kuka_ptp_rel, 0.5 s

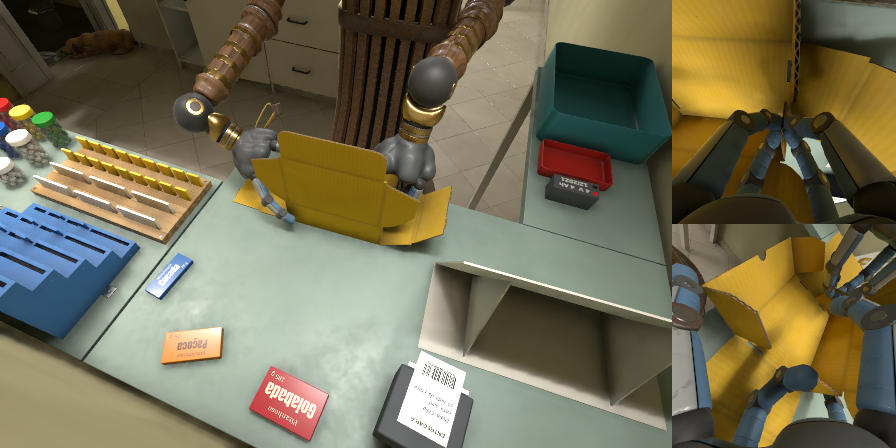R joints 2 7 10 66 52 -91 -20, 549 -92 842, -3 83 -56, 100 3 -2, 195, tips 0 -134 167, 90 0 179, -1 105 178, 26 0 114. L joints -19 -4 5 97 2 -72 -32, 585 118 856, 32 -10 -94, -66 69 -30, 5, tips 0 11 178, 14 0 177, 1 -13 179, -12 0 179. Torso joints 621. Base. Camera 1060 137 1463, -55 -16 -82, -28 96 1

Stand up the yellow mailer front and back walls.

R: PTP_REL {A1 -0.66, A2 -3.74, A3 0.04, A4 3.93, A5 2.49, A6 4.43, A7 -1.31}
R: SET_thumb({thumb_x 0.0, thumb_y -2.4, thumb_z -2.7})
R: SET_middle({middle_x 0.4, middle_y -1.0, middle_z 0.0})
L: PTP_REL {A1 0.01, A2 0.07, A3 0.01, A4 -0.11, A5 0.01, A6 0.01, A7 -0.03}
L: GRIP(0.0)
L: SET_index({index_x 1.0, index_y -0.5, index_z 0.7})
L: SET_ring({ring_x 0.9, ring_y -1.1, ring_z -0.4})
